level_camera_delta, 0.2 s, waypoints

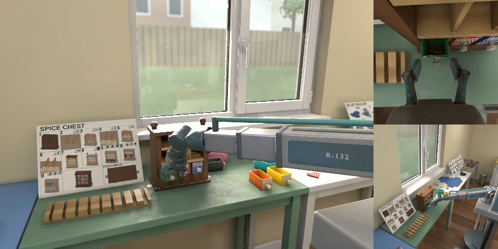R -60 433 963, -19 83 53, 94 0 34, 66. Base. Camera 1318, 0 23 97, 100 0 0

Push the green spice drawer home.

R503504492502500501500
